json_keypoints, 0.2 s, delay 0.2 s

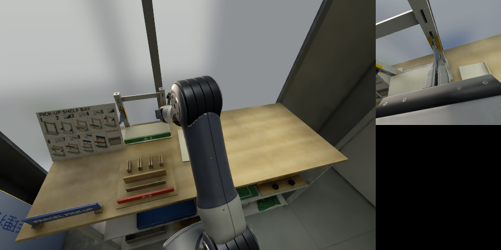R 720 13 248, 82 -9 -57, -10 -99 0, 3. Base. Camera 20 126 783, 70 -25 -67, -33 -94 0
{"arm": {"points": [622.3, 23.5, 316.5, 721.3, 24.6, 247.7, 718.9, 1.9, 247.8]}, "base": [0.0, 0.0, 0.000]}

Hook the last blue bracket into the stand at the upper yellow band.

{"arm": {"points": [641.9, 22.1, 316.9, 740.9, 21.7, 248.3, 738.8, 1.8, 248.3]}}
